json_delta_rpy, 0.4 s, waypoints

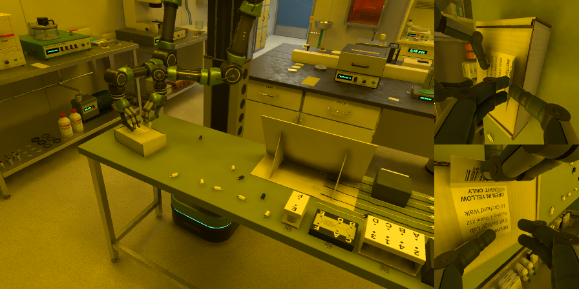R 526 -122 947, 6 64 -77, 7 77 64, 30, tips 0 -24 146, 12 23 147, -12 23 146. L 443 -115 951, 67 -7 -74, -73 8 -68, 0, tips 0 10 144, 12 -3 146, -12 -4 146. Base. Camera 1369 829 1608, -74 -43 -52, -52 85 4

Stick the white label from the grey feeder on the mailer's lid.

{"right": {"position": {"x": 0.1, "y": -0.2, "z": -0.1}, "rotation": {"roll": 0.1, "pitch": 0.2, "yaw": 0.0}, "grip": 0.31, "thumb": {"thumb_x": 0.0, "thumb_y": -10.4, "thumb_z": 1.9}, "index": {"index_x": 0.0, "index_y": -0.1, "index_z": 0.1}, "middle": {"middle_x": 0.0, "middle_y": 0.3, "middle_z": 0.1}}, "left": {"position": {"x": -1.2, "y": 0.2, "z": -2.0}, "rotation": {"roll": 0.2, "pitch": 1.8, "yaw": 0.0}, "thumb": {"thumb_x": 0.0, "thumb_y": -8.3, "thumb_z": -3.6}, "index": {"index_x": 0.0, "index_y": 4.9, "index_z": -2.6}, "middle": {"middle_x": 0.0, "middle_y": 4.6, "middle_z": -3.0}}, "base": {"forward": 0.0, "left": 0.3, "turn_left": 0.0}}
